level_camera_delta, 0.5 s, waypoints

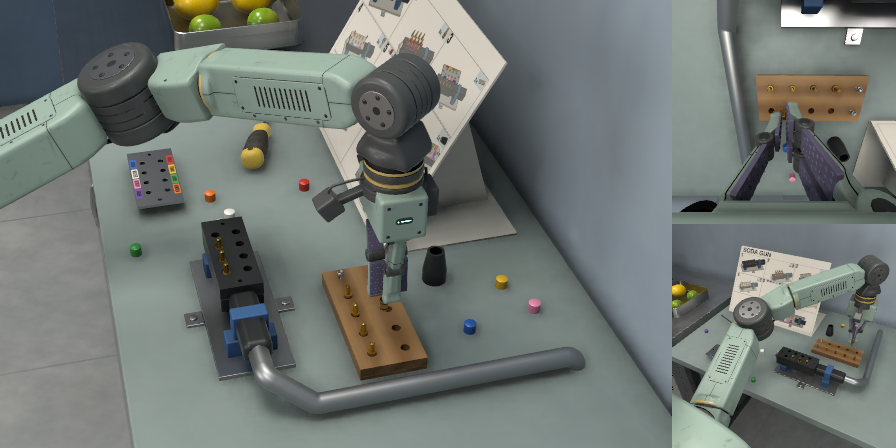R 63 808 973, 1 100 1, -25 0 97, 5. Camera 905, 0 60 80, 100 0 0

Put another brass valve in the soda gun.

R330473613500500501496
